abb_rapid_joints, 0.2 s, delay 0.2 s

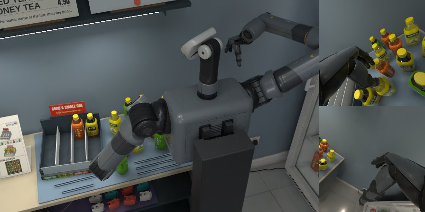R joints 49 130 -42 128 -73 47 -153, 440 -299 497, 0 0 -100, 100 -1 0, 96, tips 17 -13 122, 29 106 123, 6 107 125, -18 107 121. L joints 4 39 -42 121 -3 -80 67, 480 172 190, 0 1 -100, -97 -23 0, 40, tips 17 -19 123, 26 -75 124, 6 -75 124, -13 -40 66. Torso joints 917. Camera -858 415 1476, 73 -19 -66, -28 -96 -3
T_ROB_R: MoveAbsJ [48.6,130.2,-42.4,128.0,-73.2,47.0,-152.6], vmax, fine, tool0;
T_ROB_R: g_MoveTo 96.0;
T_ROB_R: Set_thumb [16.9,-12.7,121.9];
T_ROB_R: Set_index [29.1,106.0,123.5];
T_ROB_R: Set_middle [5.6,107.0,124.6];
T_ROB_R: Set_ring [-18.0,106.8,121.1];
T_ROB_L: MoveAbsJ [4.3,39.0,-42.2,121.3,-3.2,-79.8,66.9], vmax, fine, tool0;
T_ROB_L: g_MoveTo 40.1;
T_ROB_L: Set_thumb [17.1,-18.7,123.4];
T_ROB_L: Set_index [26.1,-75.5,124.4];
T_ROB_L: Set_middle [5.6,-75.0,124.4];
T_ROB_L: Set_ring [-13.1,-39.9,66.3];
Set_torso [917.0];

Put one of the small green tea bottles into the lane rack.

T_ROB_R: MoveAbsJ [48.5,130.2,-42.4,128.1,-73.3,47.0,-152.6], vmax, fine, tool0;
T_ROB_R: Set_thumb [16.8,-12.7,121.9];
T_ROB_L: MoveAbsJ [7.0,32.2,-54.2,120.7,-9.8,-81.5,66.7], vmax, fine, tool0;
T_ROB_L: g_MoveTo 40.2;
T_ROB_L: Set_thumb [17.1,-18.4,123.4];
T_ROB_L: Set_index [26.3,-76.2,124.4];
T_ROB_L: Set_middle [5.6,-75.1,124.4];
T_ROB_L: Set_ring [-13.1,-39.9,66.4];
